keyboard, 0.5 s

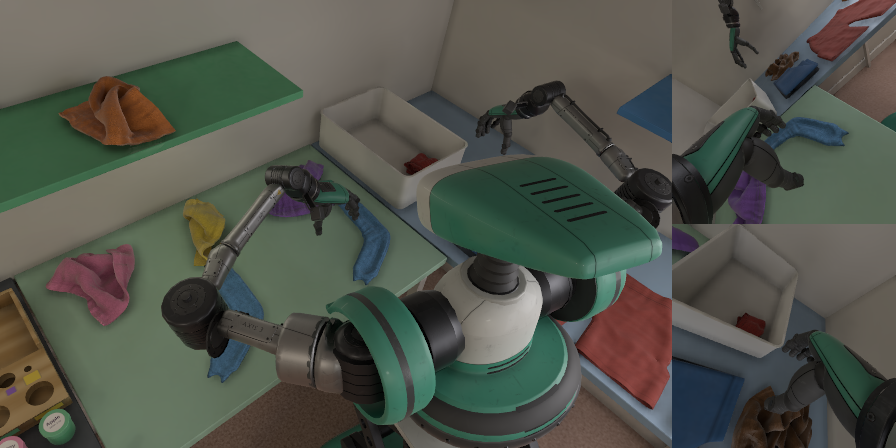R 510 818 1132, 3 100 -7, -50 8 86, 79, tips 15 0 124, 21 94 125, 4 94 125, -13 95 122, -27 93 108. L 78 860 822, 13 99 7, -85 15 -50, 80, tips 15 1 124, 21 -94 126, 4 -94 125, -13 -95 122, -27 -94 107. Base. Camera 1015, 6 72 69, 100 -9 0

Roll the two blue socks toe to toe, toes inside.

R> x1 L> x1 B -8 -1 -2.4
